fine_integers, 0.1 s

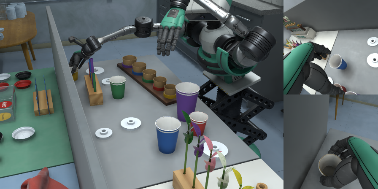R 799 -242 840, 50 0 -87, 0 -100 0, 54, tips 15 11 125, 21 80 126, 4 79 125, -12 75 122, -28 77 109. L 498 304 1113, 0 1 -100, -71 -71 -1, 95, tips 15 9 124, 21 -102 125, 3 -101 125, -12 -103 122, -28 -101 104. Base. Camera 922 1284 1495, -28 -83 -48, -95 32 0
79851,-24176,83998,30333,-42,8119,5399,1514,1077,12473,2101,8002,12564,415,7949,12531,-1229,7545,12187,-2764,7748,10927,49761,30427,111281,-28968,11953,-33,9537,1487,864,12378,2105,-10199,12518,344,-10146,12526,-1242,-10259,12187,-2829,-10132,10401,0,0,0

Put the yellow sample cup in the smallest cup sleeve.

79664,-24202,84842,30337,-39,8119,3845,1514,1477,12473,2098,7819,12558,414,7848,12528,-1229,7345,12187,-2764,7548,10927,49760,30433,111277,-28968,11953,-32,9521,1495,799,12383,2100,-10204,12515,348,-10164,12525,-1237,-10192,12181,-2813,-10124,10420,1,-3,3
